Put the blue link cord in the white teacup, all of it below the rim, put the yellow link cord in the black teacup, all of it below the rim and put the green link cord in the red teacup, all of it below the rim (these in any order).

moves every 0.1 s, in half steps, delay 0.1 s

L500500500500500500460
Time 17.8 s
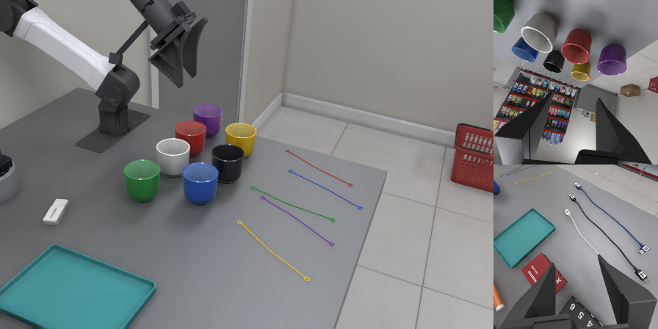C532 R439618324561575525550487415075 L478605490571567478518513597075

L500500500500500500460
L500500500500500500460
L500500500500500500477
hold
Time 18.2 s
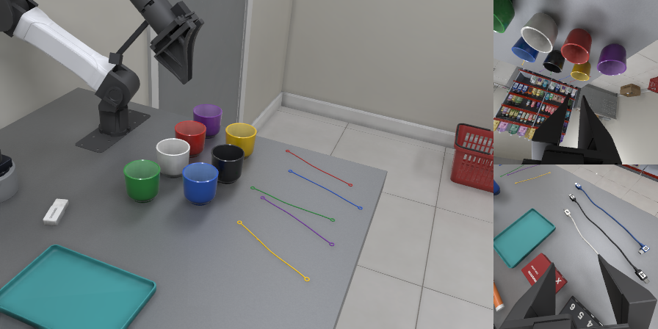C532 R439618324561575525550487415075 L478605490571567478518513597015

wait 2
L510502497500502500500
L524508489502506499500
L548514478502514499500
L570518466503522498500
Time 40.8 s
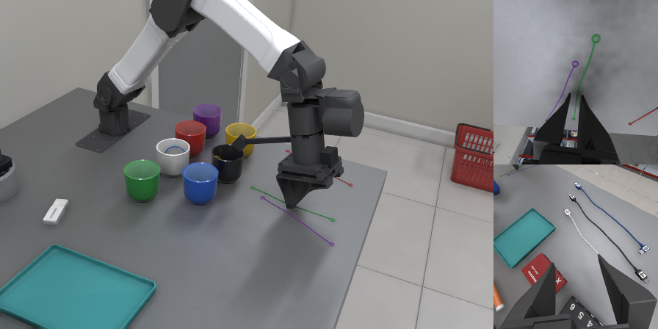C532 R439618324561575525550487415075 L532643440526596486548500588018

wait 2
L497516502
L497510502
L497498502
L495478504
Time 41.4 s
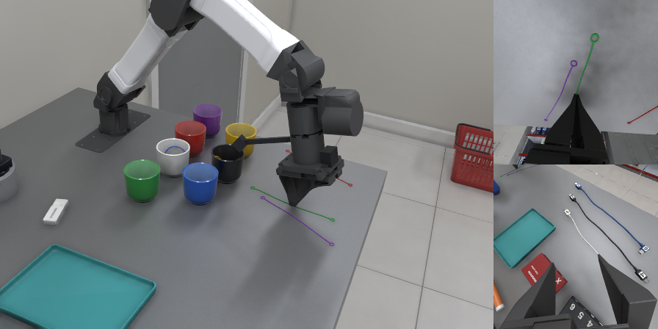C532 R439618324561575525550487415075 L532643441527595486547500588001

L494452502499500498500
L494424502494496489500
L492400509489492476500
L485388514484488467500
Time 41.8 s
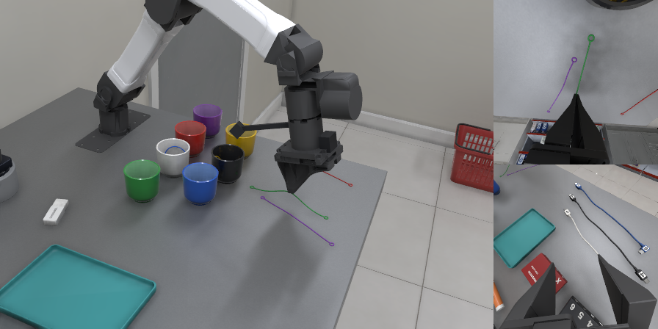C532 R439618324561575525550487415075 L531631442533593484545499589001

L478392517483486465500
L470404520484486467500
L461414528487488467500
L447422539489486473500
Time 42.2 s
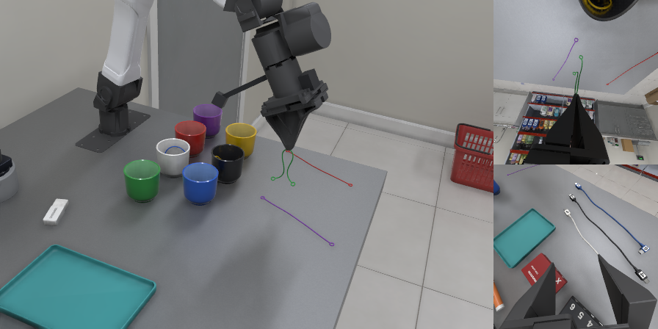C532 R439618324561575525550487415075 L527612445553582479538500593001

L434434549491482479500
L424456556495480484500
L415482566497478490500
L409500573499478493500
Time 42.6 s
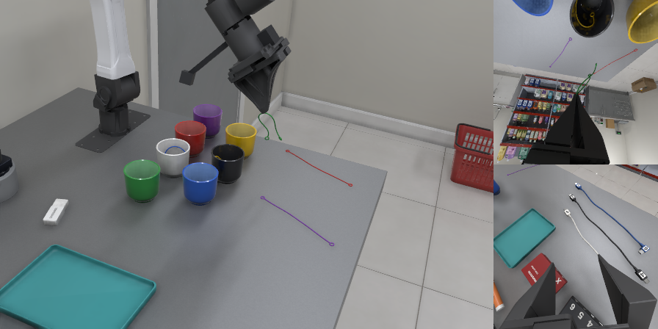C532 R439618324561575525550487415075 L514601455566573482526500596001

L408506574501476494500
L409504573501478494500
L409504573498478494500
L417506566498480494500
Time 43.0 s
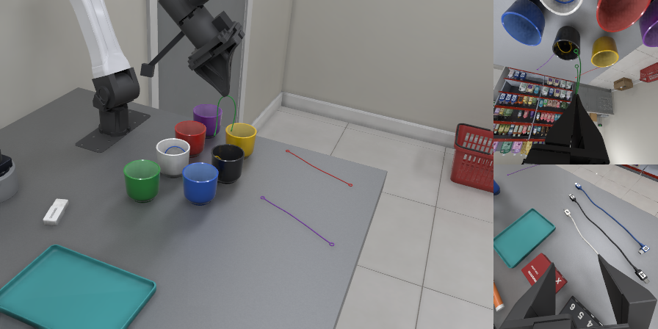C532 R439618324561575525550487415075 L496601469571570492511500599001

L427506556499482496500
L445506543502486496500
L462504532500490497500
L476504521502494499500
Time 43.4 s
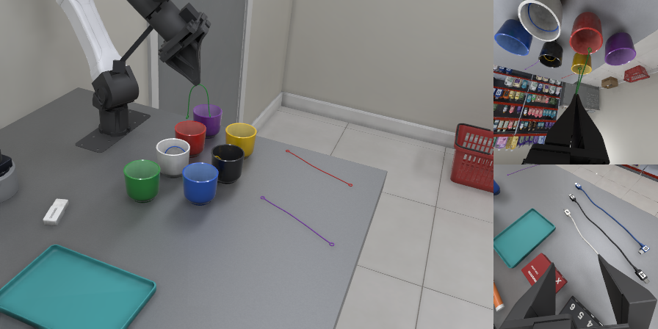C532 R439618324561575525550487415075 L482601480574567501499500600001

hold
hold
hold
hold
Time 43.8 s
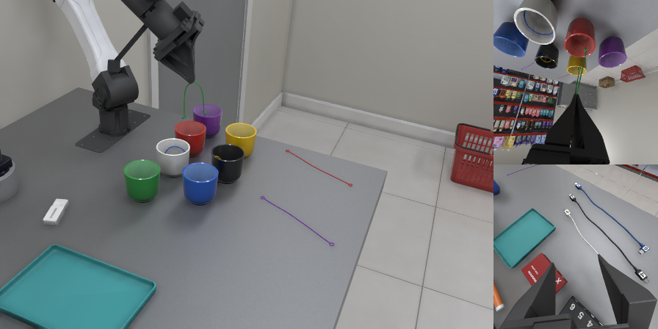C532 R439618324561575525550487415075 L481601481574567502498500600001

hold
hold
hold
hold
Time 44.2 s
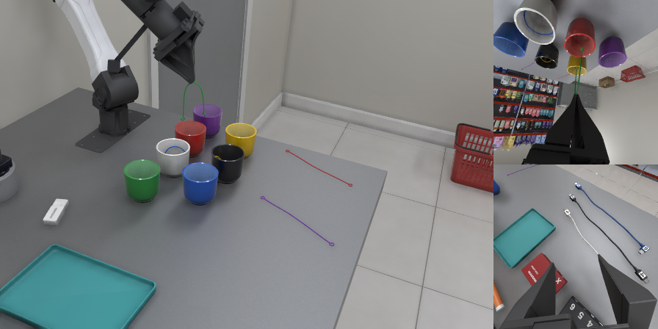C532 R439618324561575525550487415075 L481601481574567502498500600001

hold
hold
hold
hold
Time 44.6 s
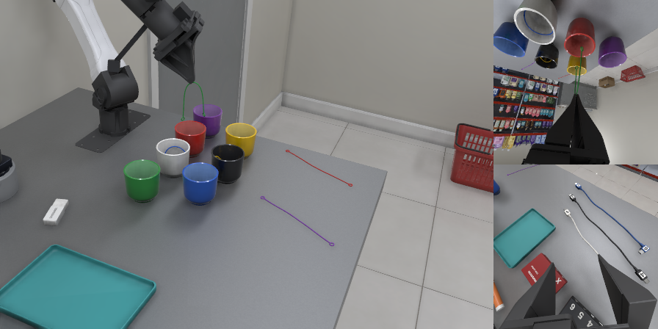C532 R439618324561575525550487415075 L481601481574567502498500600001

hold
hold
L494514499501500504500
L492528499500500510500
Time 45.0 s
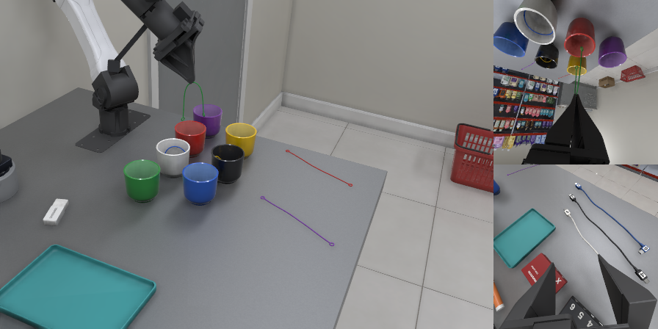C532 R439618324561575525550487415075 L481602481574568502498500600001

L494542499498500514500
L499552496499500516500
L501558492503500518500
L502560486507500519500
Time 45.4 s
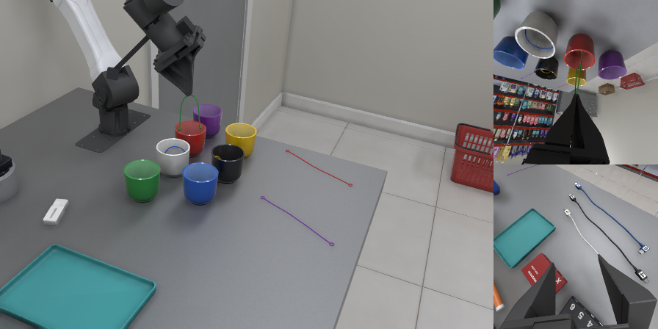C532 R439618324561575525550487415075 L480610481568574502498500600001

L502558486510498520500
L504558495515498519500
L505550514521498517500
L509544528521498514500
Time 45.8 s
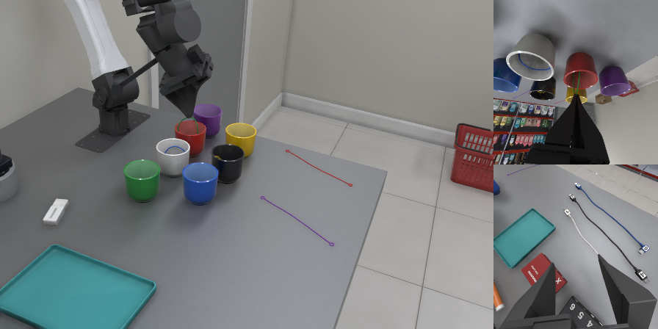C532 R439618324561575525550487415075 L481622480556582510498489599001

L509544528520498510500
L505548519516498505500
L502544509512500503500
L501536504508500501500
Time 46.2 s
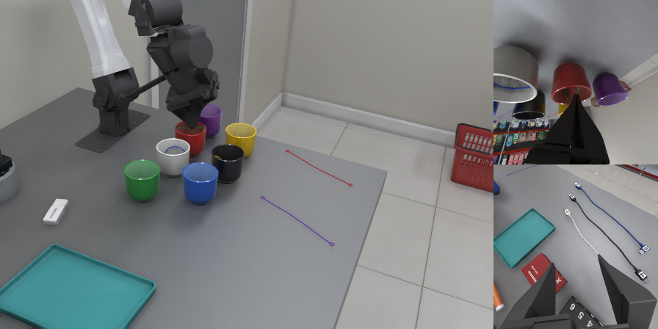C532 R439618324561575525550487415075 L482630483553583519498479598001

L500522500
hold
L501504502
hold
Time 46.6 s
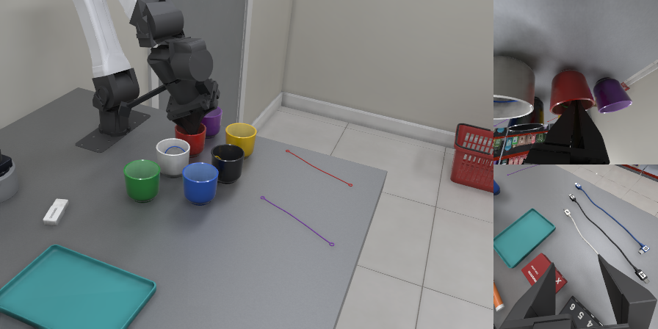C532 R439618324561575525550487415075 L482634484552583521498477597001

hold
hold
hold
L498502501503500500508
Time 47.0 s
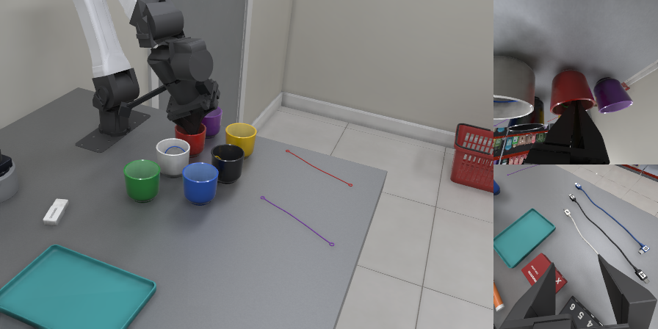C532 R439618324561575525550487415075 L482634483553582521498477597001

hold
hold
hold
L501498502
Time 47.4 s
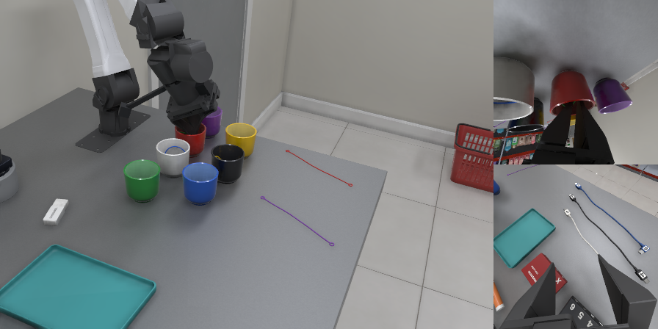C532 R439618324561575525550487415075 L482634484552582522498476597009

L501488502
L500472500
L502452499494500495500
L501438502485500491500
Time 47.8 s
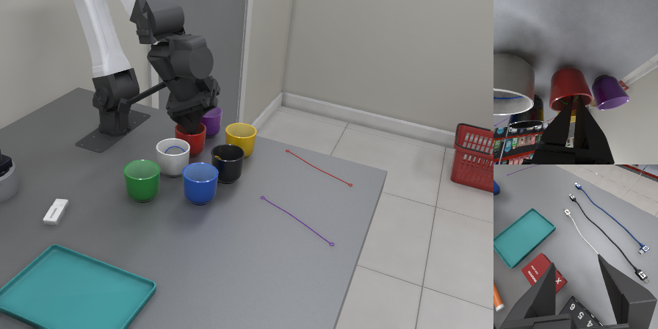C532 R439618324561575525550487415075 L482629484553582521497477597009

L498432501479502486500
L497434502474502482500
L496444501473502485500
L498456501477502487500
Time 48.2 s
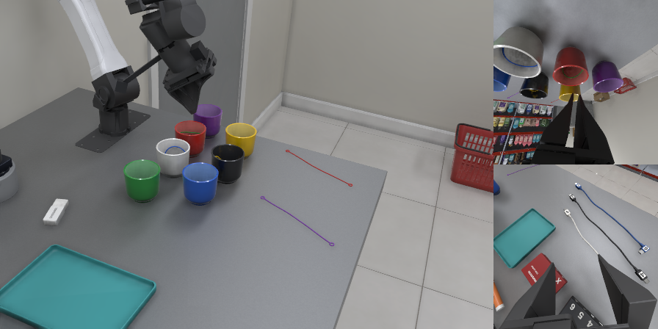C532 R439618324561575525550487415075 L482616484562578507497494600009

L500472500487502493500
hold
hold
L500496500499500498500
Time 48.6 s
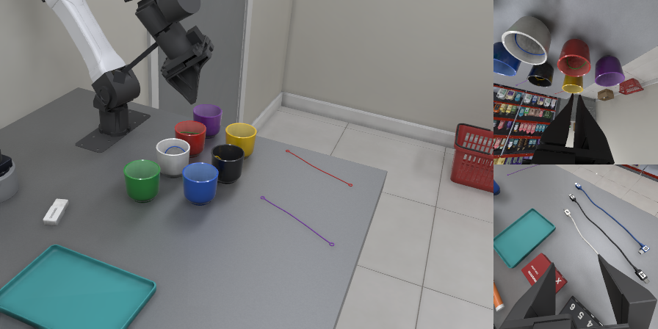C532 R439618324561575525550487415075 L482613484564577502498499600009

hold
L500496500499500498540
L500486500500500497540
L498468501499500493540
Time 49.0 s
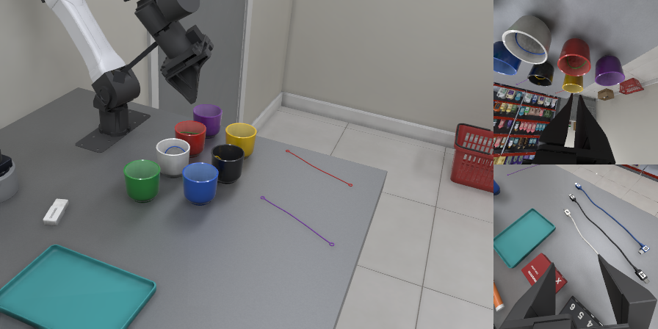C532 R439618324561575525550487415075 L482612484565576502498500600034

L498442501501500484540
L498424501500500477524
L500426500500500477500
L501444502501500484500
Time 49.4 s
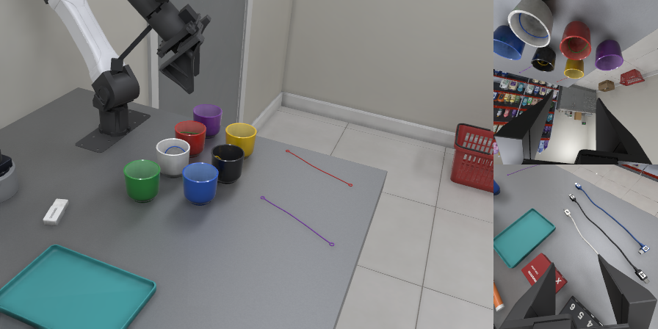C532 R439618324561575525550487415075 L482601484573568502498500600075

L501468502501500492500
L498482501
hold
hold
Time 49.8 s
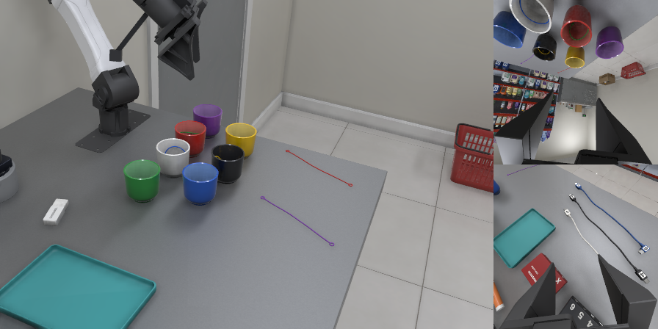C532 R439618324561575525550487415075 L482596484576565502498500600075

hold
hold
hold
hold
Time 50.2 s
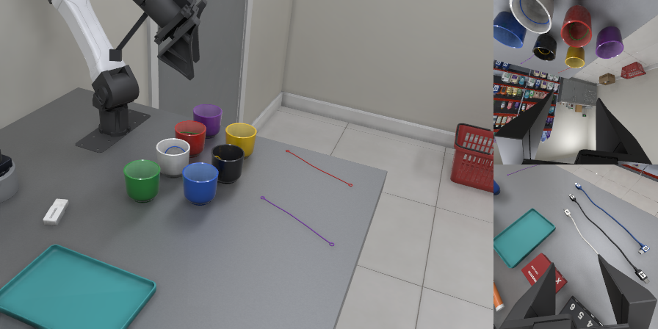C532 R439618324561575525550487415075 L482596484576565502498500600075

hold
hold
hold
hold
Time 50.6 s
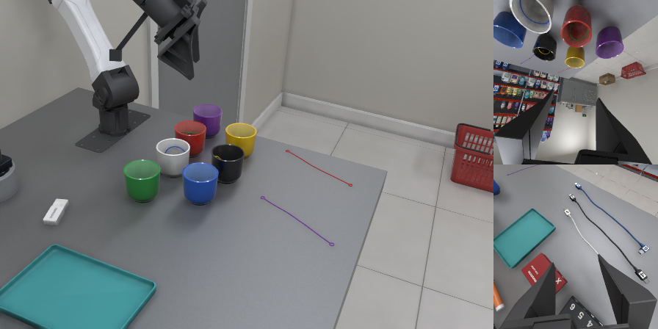C532 R439618324561575525550487415075 L482596484576565502498500600075

done
